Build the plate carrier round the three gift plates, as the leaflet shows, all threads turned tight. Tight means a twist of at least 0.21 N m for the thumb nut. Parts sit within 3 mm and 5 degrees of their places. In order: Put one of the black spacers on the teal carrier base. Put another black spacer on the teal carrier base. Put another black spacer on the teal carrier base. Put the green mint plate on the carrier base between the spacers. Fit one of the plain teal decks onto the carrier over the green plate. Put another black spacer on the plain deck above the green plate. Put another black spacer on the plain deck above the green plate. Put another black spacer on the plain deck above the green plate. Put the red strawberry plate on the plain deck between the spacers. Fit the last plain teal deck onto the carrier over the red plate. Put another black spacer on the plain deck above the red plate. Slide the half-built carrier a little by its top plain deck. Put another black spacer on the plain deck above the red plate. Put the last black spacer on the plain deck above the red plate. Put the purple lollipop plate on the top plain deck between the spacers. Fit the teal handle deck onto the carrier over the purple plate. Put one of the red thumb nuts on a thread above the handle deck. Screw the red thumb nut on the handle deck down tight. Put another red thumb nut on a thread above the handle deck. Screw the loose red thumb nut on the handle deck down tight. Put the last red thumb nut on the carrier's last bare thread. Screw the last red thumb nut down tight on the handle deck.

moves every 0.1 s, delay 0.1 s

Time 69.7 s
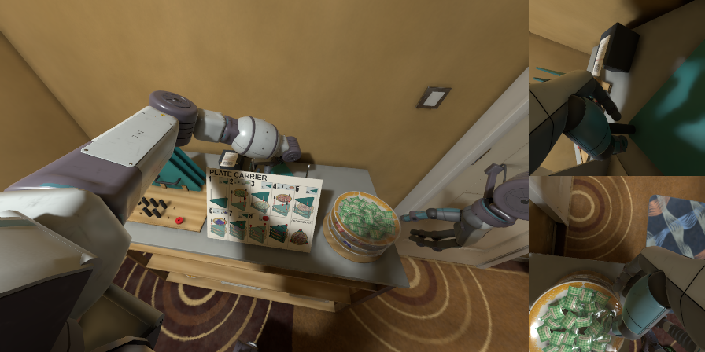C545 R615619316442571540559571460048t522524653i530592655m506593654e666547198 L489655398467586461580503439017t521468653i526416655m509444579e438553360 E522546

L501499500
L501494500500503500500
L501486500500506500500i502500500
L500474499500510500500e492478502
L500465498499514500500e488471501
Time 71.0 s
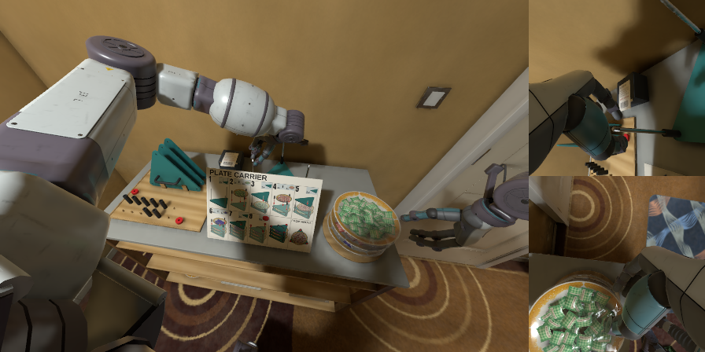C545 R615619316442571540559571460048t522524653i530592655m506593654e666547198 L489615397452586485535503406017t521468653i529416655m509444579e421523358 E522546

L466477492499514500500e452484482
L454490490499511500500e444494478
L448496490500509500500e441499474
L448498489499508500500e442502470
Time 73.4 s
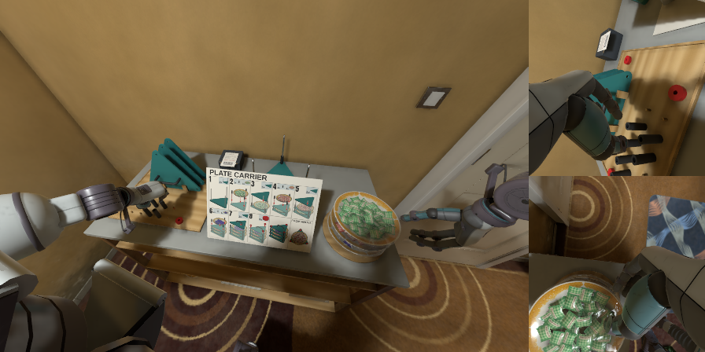C545 R615619316442571540559571460048t522524653i530592655m506593654e666547198 L386642357458585532439500421017t521468653i529416655m509444579e329548236 E522546

L496508496500502500500
hold
hold
L500500500
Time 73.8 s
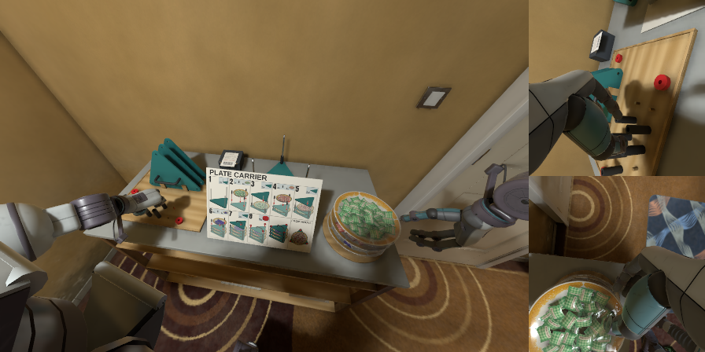C545 R614619316442571540559571460048t522524653i530592655m506593654e666547198 L383647355459585534436500423017t521468653i529416655m509444579e329548233 E522546

hold
hold
L500505501t501500501i496500500m500501514
L500511501499500499500t501499500i494501499
L500517501t501495499i495505498m500500509
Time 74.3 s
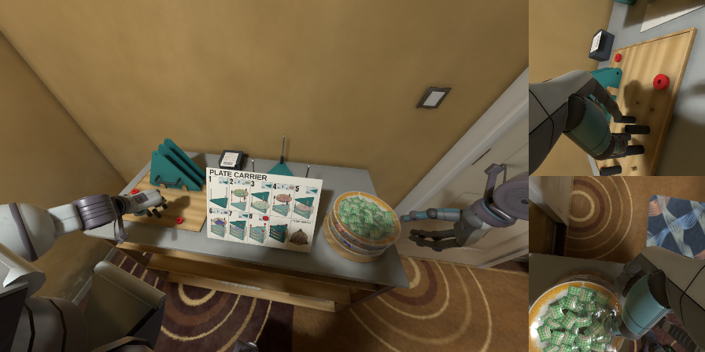C545 R614619316442571540559571460048t522524653i530592655m506593654e666547198 L383648355459585534436500423016t521468653i527416655m509446586e329548234 E522546

L499521501500501500500t500499500i497500500m499500503
L499519500t500497500i499502500
L500513499t500495499i500504499m500500497e502511501
L501506499t500501500i500500501m500500501
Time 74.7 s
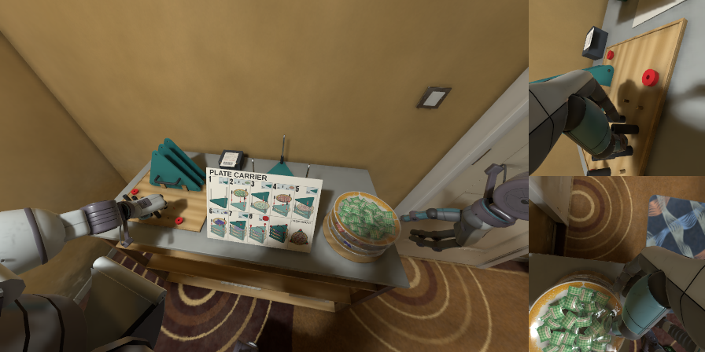C546 R614619316442571540559571460048t522524653i530592655m506593654e666547198 L383656355460585534436500423012t522465653i523418654m508446592e330552236 E522546

L500502499i500498501
hold
hold
Lt500499501i500503500
Lt500496501i500506500
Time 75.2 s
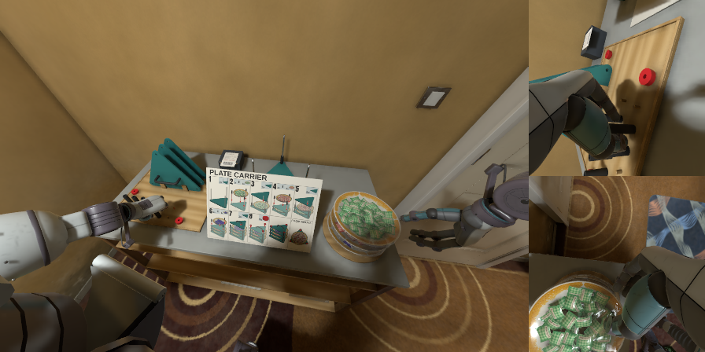C545 R614619316442571540559571460048t522524653i530592655m506593654e666547198 L383657355460585534436500423014t521466653i523418655m508446593e330553236 E522546

Lt500495500
Lt500494500i501506500
Lt500494500i501506500
Lt500495500i501506500
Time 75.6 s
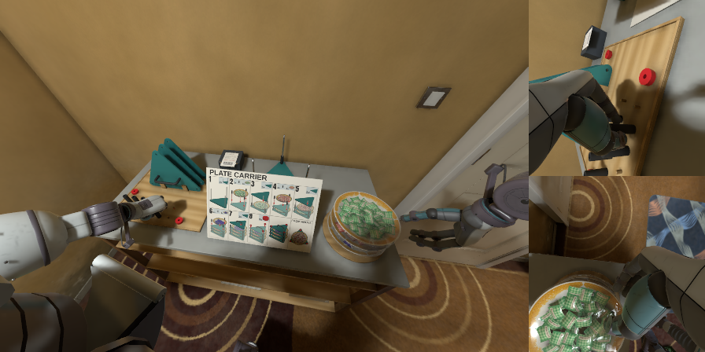C545 R614619316442571540559571460048t522524653i530592655m506593654e666547198 L383657355460585534436500423005t521461654i524425655m508446593e330553236 E522546

Lt500498499i500503499
Lt501495498i501506498m500500498
Lt501491497i501509497m500501496
Lt501490497i501509497
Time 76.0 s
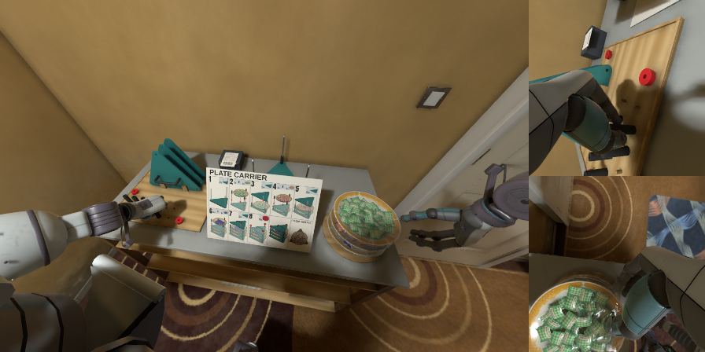C545 R614619316442571540559571460048t522524653i530592655m506593654e666547198 L383657355460585534436500423003t521460653i524427655m508446592e330553236 E522546

L500499500t501489497i501510497m500500496
L500494500m500500496
L501486501m500500496
L504473502500499500500m500500496
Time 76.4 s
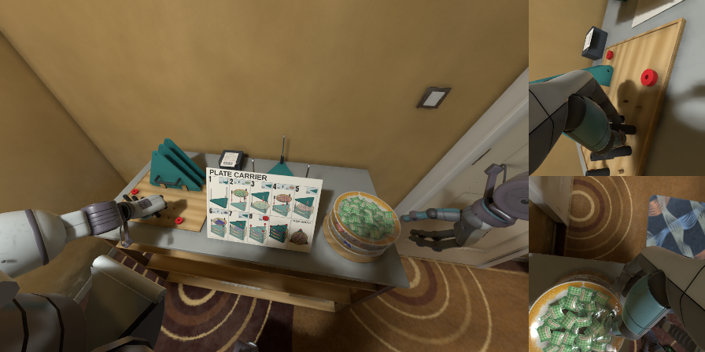C545 R615619316442571540559571460048t522524653i530592655m506593654e666547198 L383655355460585534436500423002t521459653i524427655m508446587e330553236 E522546

L508463505500497500500e499487500
L518460510500494500500m500500496e499494509
L528461516500491500500e499501524
L533461520500489501500t503490497m500500497e500504537
